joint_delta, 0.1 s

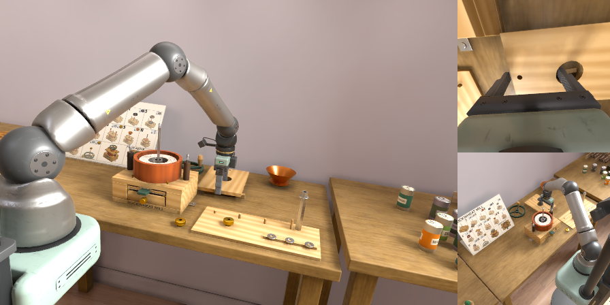R joints 27 55 3 75 -3 50 65, 610 -273 30, 0 0 -100, 100 2 0, 101. Torso joints 517. Base. Camera -475 -470 499, 94 16 -30, 20 -98 10

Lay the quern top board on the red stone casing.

R500500500500500500500460
